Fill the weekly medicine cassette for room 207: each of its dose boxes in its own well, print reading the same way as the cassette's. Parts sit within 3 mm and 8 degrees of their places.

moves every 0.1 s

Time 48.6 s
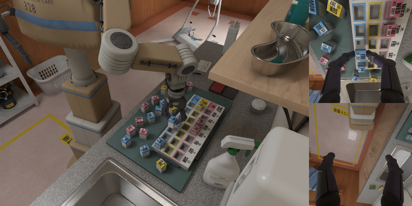C545 R378593397500600500593500464126t500426646i500574647e329515418 L521658381500600500581500442021t500519646i500482646e477567363

hold
hold
hold
L501499502
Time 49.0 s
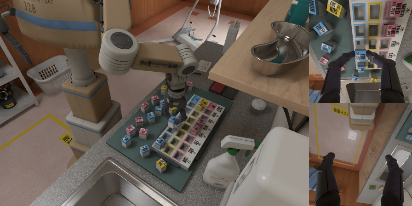C545 R378593398500600500593500464126t500426646i500574647e330515418 L521658381500600500582500442021t500519646i500482646e477567363

hold
L500498502t500491497i500512497
hold
hold
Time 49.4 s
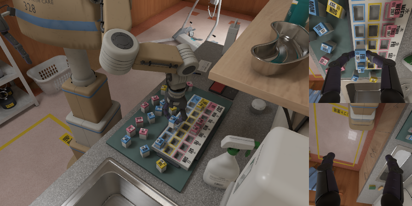C545 R378593397500600500593500464126t500426646i500574647e330515418 L522658381500600500582500442021t500519645i500482647e477567363

hold
L499512502500499500500e501504501
L498525502500498500500e501511503
L499522502
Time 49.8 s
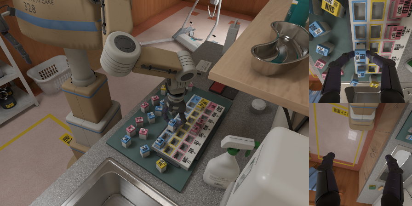C545 R378593398500600500593500464126t500426646i500574647e330516418 L521665381500600501583501444021t500519645i500482647e478570363

L499513501
L499510502
L499511502
L499508501
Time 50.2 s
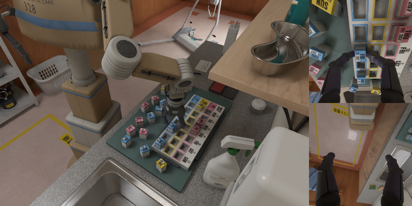C545 R378593398500600500593500464126t500426646i500574647e330516418 L521670381500600501583501444021t500519645i500482647e478573365

hold
hold
Lt500494498i500510497
L499498502t500498499i500503499
Lt500501500i500499500
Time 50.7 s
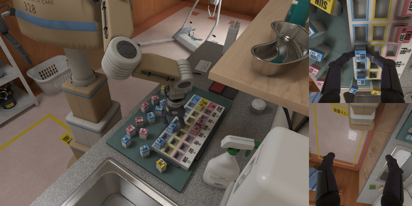C545 R378593397500600500593500464126t500426646i500574647e330516418 L521670381500600500583500444022t500520646i500481647e478574365

L498497502t500503500i500497500
L498491502t500505500i500495500
L499485501t500506500i500494500
L499481501t500503500
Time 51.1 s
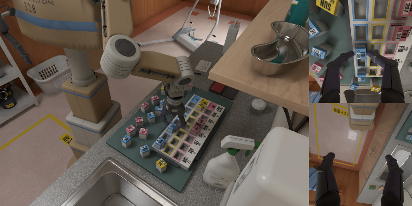C545 R378593397500600500593500464126t500426646i500574647e330516418 L521666381500600500582500443033t500526646i500476647e478572364

L498482501500502500500i500498499
L492488500500509500500
L483495498500519500500
L469498495500535500500
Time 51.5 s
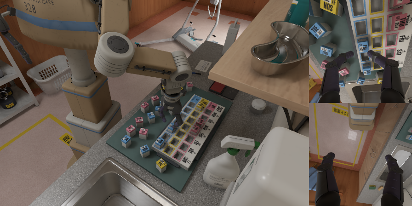C545 R378593398500600500593500464126t500426646i500574647e330516418 L516663380500600500570500429034t500526646i500475646e474570363

L458499493500548500500e457494499
L451499491499556500500e452492502
L452498492500556500500
L459499493500548500500
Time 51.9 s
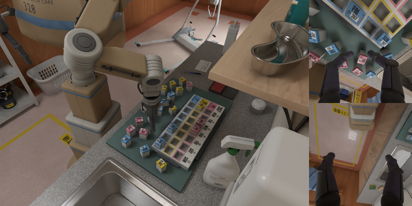C545 R378593397500600500593500464126t500426646i500574647e330516418 L497663376501600500500500400034t500526646i500475646e454568364

L470501495500536501500
L482503498500522501500
L492504500500509500500
hold
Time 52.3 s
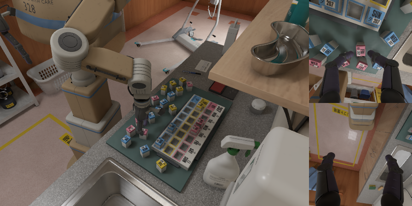C545 R378593398500600500593500464126t500426646i500574647e330515418 L490664375500600500473500404034t500526646i500475646e444569368

hold
hold
hold
hold
L500508501500501500500t500496500i500504500
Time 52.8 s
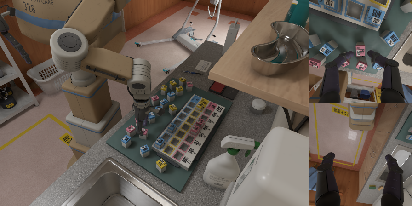C545 R378593398500600500593500464126t500426646i500574647e330516418 L490664375500600500473500404034t500526646i500475646e444569368

L500516501
L499516502t500496500
L499509501t500496500i500504500
L499504502t500496500i500504500
